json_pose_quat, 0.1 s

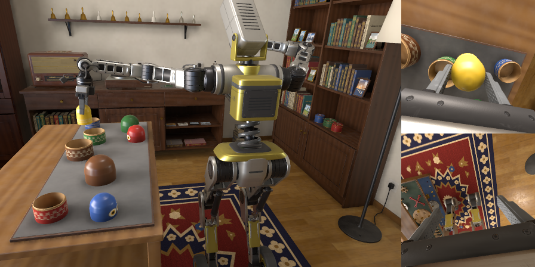R 383 -127 252, 0 0 -100, 0 -100 0, 110. L 231 713 149, -1 14 -99, 100 0 -1, 64. Camera -1054 415 519, 91 -19 -36, -19 -98 3
{"right": {"position": [0.383, -0.127, 0.252], "rotation": [0.000, 1.000, 0.000, 0.000], "gripper": 0.110}, "left": {"position": [0.231, 0.713, 0.149], "rotation": [0.051, -0.705, -0.705, -0.048], "gripper": 0.064}}

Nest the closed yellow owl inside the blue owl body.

{"left": {"position": [0.283, 0.712, 0.144], "rotation": [0.050, -0.706, -0.705, -0.050], "gripper": 0.052}}
